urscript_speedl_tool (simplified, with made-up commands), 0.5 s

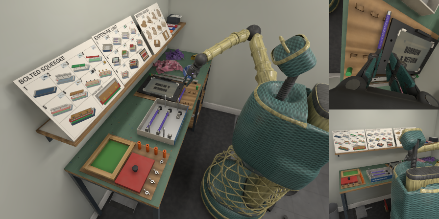R 191 799 1201, -34 93 12, -88 -36 31, 23. Camera 937, 1 68 74, 100 -2 0

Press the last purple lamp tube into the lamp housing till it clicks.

speedl(in_tool([-0.017, -0.026, 0.061, -0.02, 0.00, 0.00]), a=5)
rq_move(203)
